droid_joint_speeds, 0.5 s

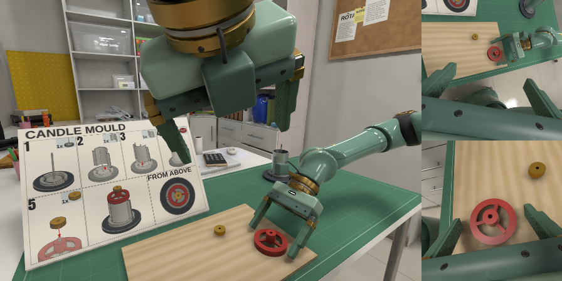R joints 90 50 -100 119 -99 37 -38, 451 -58 781, 4 72 -69, 100 -6 0, 100. L joints 99 55 -41 143 134 -104 -84, 385 130 1053, 35 -52 -77, -51 -80 31, 110. Torso joints 190. Camera 213 289 1105, 78 -58 -24, -59 -80 0

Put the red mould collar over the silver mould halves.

[-0.01, -0.01, 0.00, -0.01, -0.01, 0.00, 0.00, 0.45, 0.00, 0.00, 0.00, 0.00, 0.00, 0.00, 0.00, 0.00, 0.000]
